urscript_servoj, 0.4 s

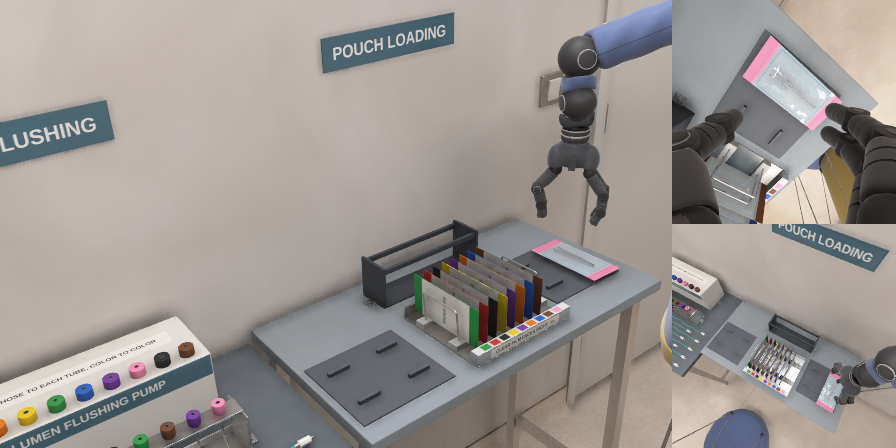R joints 108 78 -127 122 -72 -7 -65, 525 -520 144, -1 1 -100, -96 -29 1, 94, tips 0 -59 177, 15 58 178, -15 57 178. Torso joints 864. Base. Camera 21 936 859, 57 -69 -44, -79 -61 -6
servoj([1.8916, 1.3561, -2.2230, 2.1297, -1.2518, -0.1137, -1.1371])
rq_move(97)
set_thumb([0.000, -0.059, 0.177])
set_index([0.015, 0.058, 0.178])
set_middle([-0.015, 0.057, 0.178])
set_torso([0.864])
set_base([0.000, 0.000, 0.0000])

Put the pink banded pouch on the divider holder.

servoj([1.8216, 1.3723, -2.2352, 2.0779, -1.1853, -0.1549, -1.7362])
rq_move(96)
set_thumb([0.000, -0.060, 0.176])
set_middle([-0.015, 0.058, 0.178])
set_base([0.000, 0.000, -0.0004])
